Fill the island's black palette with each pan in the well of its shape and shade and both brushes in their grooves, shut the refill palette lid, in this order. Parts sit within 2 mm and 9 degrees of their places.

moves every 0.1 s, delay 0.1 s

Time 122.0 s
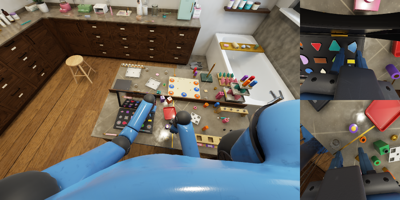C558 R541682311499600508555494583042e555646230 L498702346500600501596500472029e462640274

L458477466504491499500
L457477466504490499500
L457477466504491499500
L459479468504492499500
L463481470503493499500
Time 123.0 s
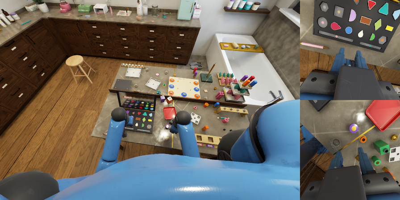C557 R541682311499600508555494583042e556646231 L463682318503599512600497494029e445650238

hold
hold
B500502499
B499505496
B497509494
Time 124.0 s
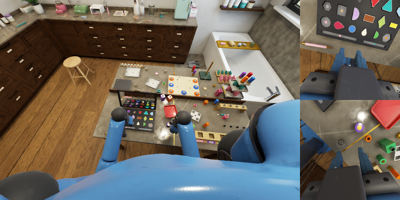C557 R541682311498600508555494583042e555646231 L463682318503599512600498494029e444650238

B492529480
B492533478
B491536476
B490538474
B489540472
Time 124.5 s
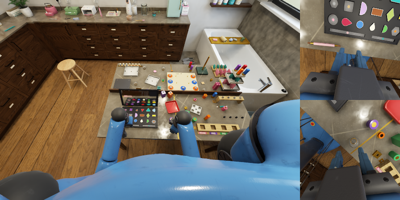C557 R541682311498600508555494583042e555646230 L463682318503599512600498494029e444650237

B489543471
B489546469
B488547468
B488549467
B487550466
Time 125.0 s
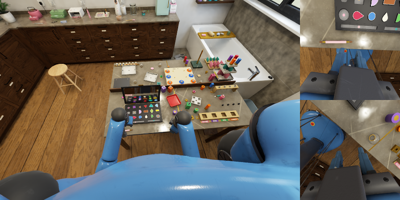C557 R541682311498600508555494583042e555646231 L463682318503599512600498494029e444650238

B487551465
B487552464
B487553464
B487554464
B487554464
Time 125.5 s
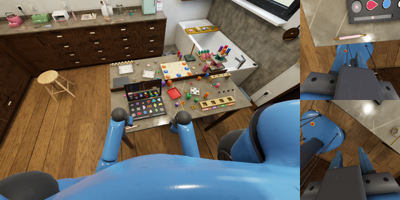C557 R541682311499600508555494583042e555646231 L463682318503599512600498494029e444650238

B487553464
B487553464
B487553464
B487551464
B487550465
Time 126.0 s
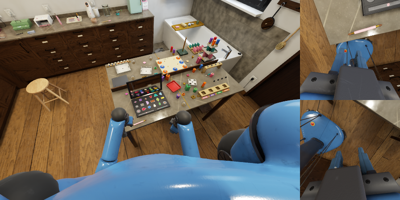C557 R541682311499600508555494583042e555646231 L463682318503599512600498494029e444650238

B487549467
B488548468
B489546469
B489544470
B489541472
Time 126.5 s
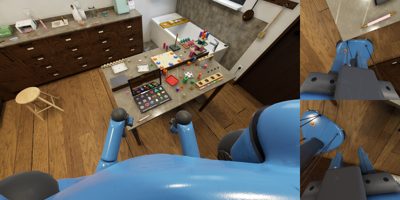C557 R541682311499600508555494583042e556646231 L463682319503599512600498494029e445650238

B490538474
B491536475
B491533477
B492530479
B493527482
